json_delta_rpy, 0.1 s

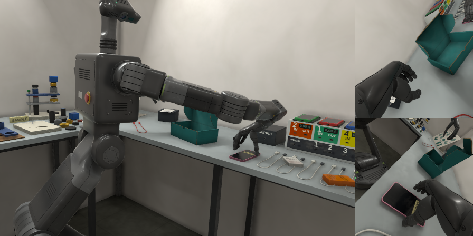R 539 -272 31, 0 1 -100, -24 97 1, 91, tips 15 -6 124, 21 100 126, 4 99 125, -13 100 122, -27 96 106. L 435 310 176, 16 -6 -99, -92 35 -17, 32, tips 15 -23 125, 21 -70 126, 3 -70 125, -13 -70 122, -27 -72 109. Base. Camera -407 -1064 395, 57 80 -19, 82 -57 5

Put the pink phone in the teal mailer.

{"right": {"position": {"x": -1.3, "y": -0.3, "z": -4.9}}, "left": {"grip": 0.34}}
